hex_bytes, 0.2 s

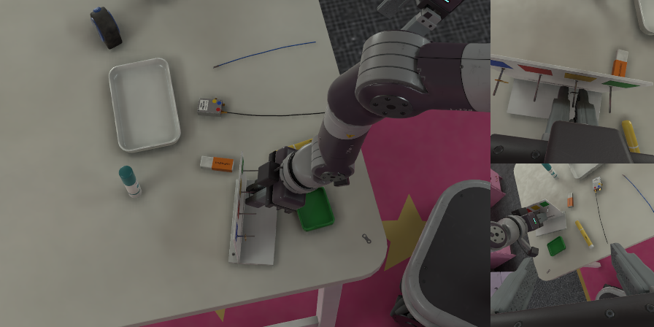R 170 1110 724, -62 73 -27, 0 35 94, 94. L -56 1318 525, -56 82 5, 9 0 100, 12. Camera 1400, -5 91 41, 100 6 0

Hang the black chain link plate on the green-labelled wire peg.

8008008008008008000007FC8097FB7FB7F47FFE84
